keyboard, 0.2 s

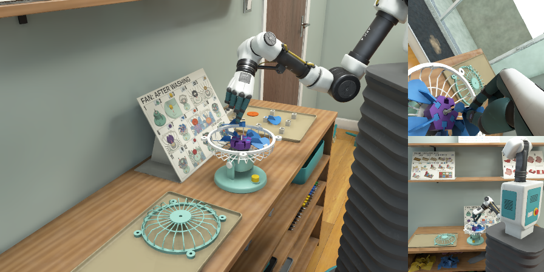R 93 416 1053, -27 96 -12, -11 -15 -98, 0, tips 15 40 124, 16 53 125, 7 46 63, -10 43 56, -22 42 51. Base. Camera 627, -1 41 91, 100 2 0

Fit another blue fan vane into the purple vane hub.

> a6 s12 q10
